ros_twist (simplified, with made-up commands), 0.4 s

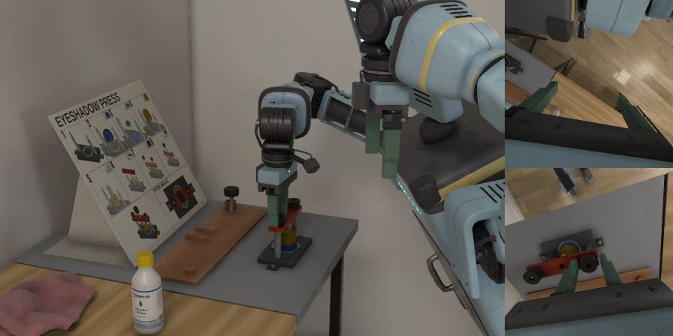R 406 -178 109, 0 0 -100, 44 90 0, 39. L 284 231 370, 0 0 -100, 0 100 0, 110. Base. Camera 518 1249 693, -4 -95 -31, -100 4 -1

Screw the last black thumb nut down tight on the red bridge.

right_twist: {linear: {x: 0.000, y: 0.000, z: 0.001}, angular: {x: 0.01, y: 0.00, z: 2.07}}
right_gripper: {position: 0.039}
left_twist: {linear: {x: 0.000, y: 0.000, z: 0.000}, angular: {x: 0.00, y: 0.00, z: 0.00}}
left_gripper: {position: 0.110}
cmd_vel: {linear: {x: 0.000, y: 0.000}, angular: {z: 0.000}}
